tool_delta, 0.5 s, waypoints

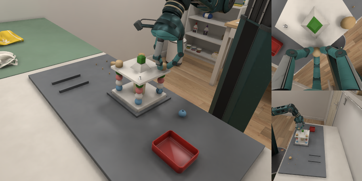R 105 274 574, 0 100 0, 58 0 81, 20, tips 0 -18 152, 16 9 152, -16 9 152. Base. Camera 429, 3 56 83, 100 -5 0

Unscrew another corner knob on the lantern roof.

R500500500500500444485t500514493i481489489m518489489 B500500500
